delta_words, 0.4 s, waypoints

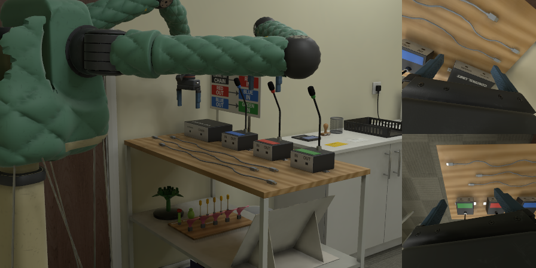R 230 199 1913, 0 100 0, -73 0 69, 110. L -60 338 2475, 0 100 0, -73 0 69, 110. Base. Camera 529, 0 19 98, 100 0 0

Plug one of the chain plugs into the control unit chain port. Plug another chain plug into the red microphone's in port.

R near 1 tipaway 0 L right 1 near 1 tipaway 0 B463428529
